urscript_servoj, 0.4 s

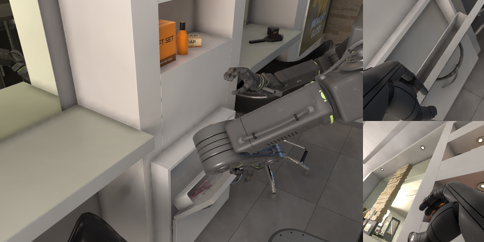R joints 20 56 -55 112 -151 -36 -148, 433 -74 909, 36 90 -24, 28 15 95, 37, tips 13 14 104, 17 64 105, 3 64 105, -10 64 102, -24 66 91. L joints 59 27 -123 112 -1 -63 99, 335 24 627, 0 0 -100, -89 45 0, 12, tips 13 -22 105, 13 -56 106, 5 -37 62, -8 -34 55, -18 -33 50. Torso joints 652. Camera 112 830 1337, 42 -75 -51, -87 -50 0
servoj([0.3556, 0.9692, -0.9602, 1.9554, -2.6360, -0.6257, -2.5765]) # right
rq_move(137) # right
set_thumb([0.013, 0.014, 0.104]) # right
set_index([0.017, 0.064, 0.105]) # right
set_middle([0.003, 0.064, 0.105]) # right
set_ring([-0.010, 0.064, 0.102]) # right
set_little([-0.024, 0.066, 0.091]) # right
servoj([1.0261, 0.4676, -2.1490, 1.9624, -0.0138, -1.1074, 1.7194]) # left
rq_move(218) # left
set_thumb([0.013, -0.022, 0.105]) # left
set_index([0.013, -0.056, 0.106]) # left
set_middle([0.005, -0.037, 0.062]) # left
set_ring([-0.008, -0.034, 0.055]) # left
set_little([-0.018, -0.033, 0.050]) # left
set_torso([0.652])

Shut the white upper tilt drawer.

servoj([0.3553, 0.9680, -0.9611, 1.9529, -2.6368, -0.6270, -2.5766]) # right
set_ring([-0.010, 0.065, 0.102]) # right
set_little([-0.024, 0.065, 0.092]) # right
servoj([0.8255, 0.3836, -2.1286, 1.7392, -0.1199, -1.1673, 1.8970]) # left
rq_move(217) # left
set_thumb([0.012, -0.022, 0.105]) # left
set_index([0.013, -0.056, 0.105]) # left
set_ring([-0.008, -0.034, 0.056]) # left
